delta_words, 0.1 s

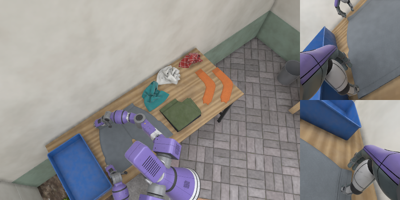R -529 1930 666, -2 99 10, -98 0 -20, 49, tips 15 15 124, 21 79 126, 4 80 125, -12 80 122. L -399 1930 271, -12 99 -9, 60 0 -80, 50, tips 15 -14 124, 21 -80 126, 4 -80 125, -12 -80 122. Base. Camera 1983, -4 90 43, 100 5 0

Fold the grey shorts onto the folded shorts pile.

R down 2 tipaway 0 open 1t500499500i500499500m500500500r500500500 L down 1 near 1 tipaway 0 open 1t500500500i500500500m500499500 B500500500
